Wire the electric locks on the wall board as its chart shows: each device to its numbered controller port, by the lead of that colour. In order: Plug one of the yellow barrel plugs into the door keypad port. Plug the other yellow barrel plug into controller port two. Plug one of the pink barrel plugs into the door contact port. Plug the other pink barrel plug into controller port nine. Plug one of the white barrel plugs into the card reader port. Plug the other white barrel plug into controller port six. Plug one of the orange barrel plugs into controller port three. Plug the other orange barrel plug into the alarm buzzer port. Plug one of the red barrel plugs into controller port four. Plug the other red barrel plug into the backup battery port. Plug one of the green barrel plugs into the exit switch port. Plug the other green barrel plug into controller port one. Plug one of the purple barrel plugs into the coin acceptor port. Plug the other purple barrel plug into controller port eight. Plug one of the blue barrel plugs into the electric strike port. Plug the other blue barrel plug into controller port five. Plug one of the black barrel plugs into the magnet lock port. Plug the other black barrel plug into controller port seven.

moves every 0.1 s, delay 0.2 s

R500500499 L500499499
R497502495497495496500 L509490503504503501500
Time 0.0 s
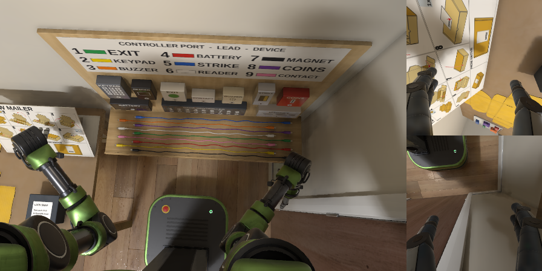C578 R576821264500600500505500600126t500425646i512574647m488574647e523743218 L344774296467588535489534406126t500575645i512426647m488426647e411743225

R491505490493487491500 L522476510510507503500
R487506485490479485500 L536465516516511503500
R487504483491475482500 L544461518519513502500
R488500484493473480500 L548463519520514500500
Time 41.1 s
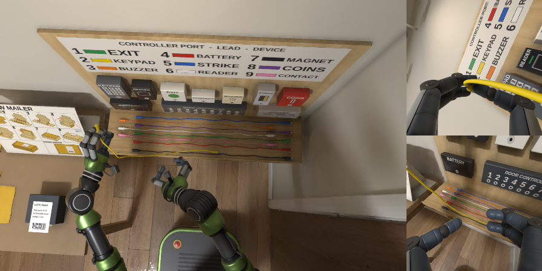C578 R464767283476557578591486539036t500473629i512526631m488526631e537757176 L418710303523437574526578557000t500507626i512496629m488488631e431758175

R475504493500501503500t500502500i500499500m500499500 L499446500518492512500
R473504493500501503500i500498500m500498500 L500451500514494510500
R473503493500500504500t500502500 L500456499511496507500
R473503493500500504500t500500501i500500501m500500501 L500463499508498505500
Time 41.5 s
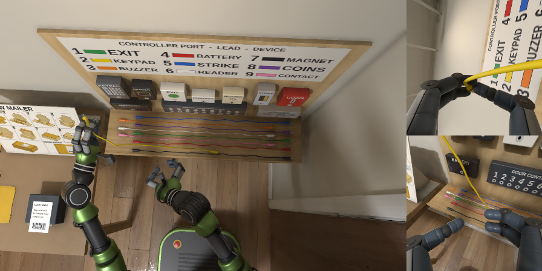C578 R457768282475557578592488538031t500475629i512524630m488524630e536757176 L418694304527427563509567574000t500507626i512496629m488488631e429757180

R473503493501500504500i500499500m500499500 L500469498506499504500
R473504493500500504500 L501473498505500503500
R473504493500500504500 L501475498504500502500
R473504492500500504500 L501477498503500502500
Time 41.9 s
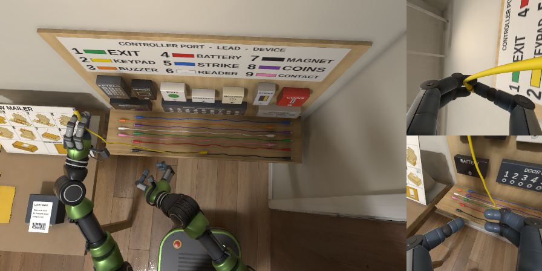C578 R448770280473556579592492537030t500476630i512523631m488523631e534757178 L418682304530423557503560580000t500507626i512496629m488488631e426757187

R473503493500500504500 L501477498502501502500
R473503493500499504500t500500499 L501477497
R473503493500499504500 L501477497501501501500
R479503494501499504500 L502478497501501501500
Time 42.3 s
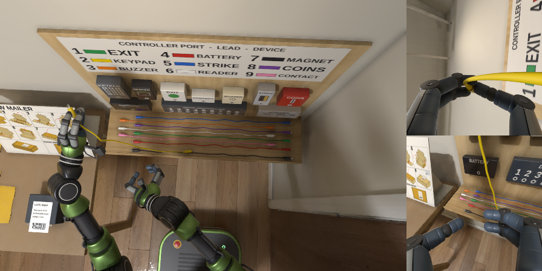C578 R438771278471554579593496537030t500475630i512523630m488523630e531756179 L418674303532422554502558582000t500507626i512496629m488488631e425756191

R487501495 L502477497
L502477497501500501500
L502477497501500501500
L502476497501500501500
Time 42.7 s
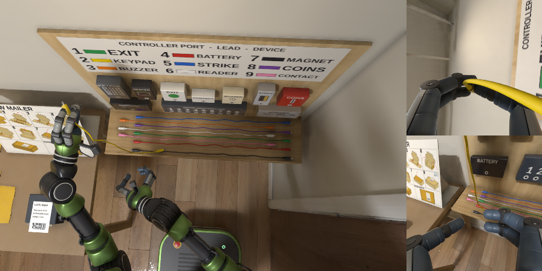C578 R431772276468553579593500538030t500476629i512523630m488523630e528756181 L418667303533422553502557582000t500507626i512496629m488488631e423755196

R501500499 L501474497501501501500
L501469497
L501462497501500501500
L502453496502499500500
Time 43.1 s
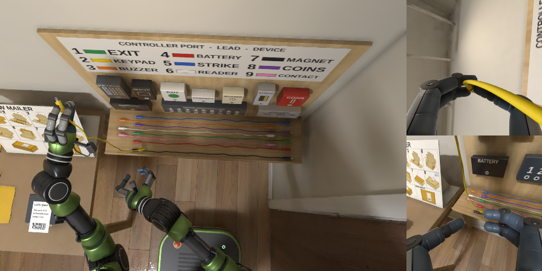C578 R431772276468553579593500538030t500476629i512523630m488523630e528756181 L418657302535422552502556583000t500507626i512496629m488488631e420752202

L503445495502498500500
L503439494502497499500
L503436494502496498500
L503435494502496497500
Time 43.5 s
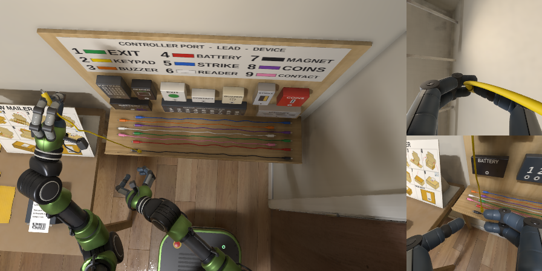C578 R431772276468553579593500538030t500476629i512523630m488523630e528756181 L418643302534421551501554584000t500507626i512496629m488488631e417749211

L503435494502495496500
L502446494502495497500
L502466496
hold
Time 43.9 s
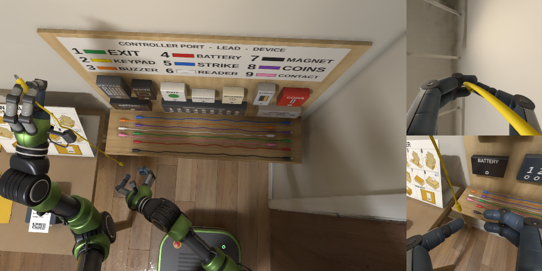C578 R431772276468553579593500538030t500476629i512523630m488523630e528756180 L418619300528419551498552585000t500507626i512496629m488488631e412737230

hold
hold
hold
hold
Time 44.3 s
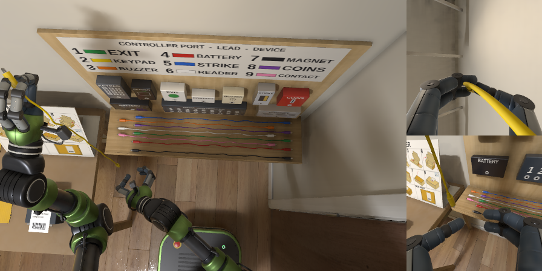C578 R431772276468553579593500538030t500476629i512523630m488523630e528756180 L418616300527418551497552585000t500507626i512496629m488488631e412734233

hold
L502499497
L502499497
hold
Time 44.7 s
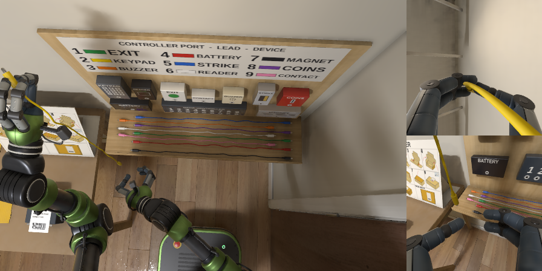C578 R431772276468553579593500538030t500476629i512523630m488523630e528756180 L418616300527418551497552585000t500507626i512496629m488488631e412734233

L502499498
hold
hold
hold
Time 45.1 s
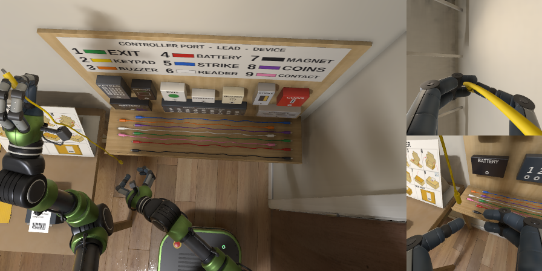C578 R431772276468553579593500538030t500476629i512523630m488523630e528756180 L418616300527418551497552585000t500507626i512496629m488488631e412735233

hold
hold
hold
hold
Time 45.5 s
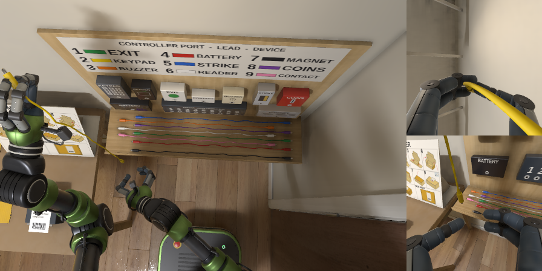C578 R431772276468553579593500538030t500476629i512523630m488523630e528756180 L419616300527418551497552585000t500507626i512496629m488488631e412735233

hold
hold
hold
hold
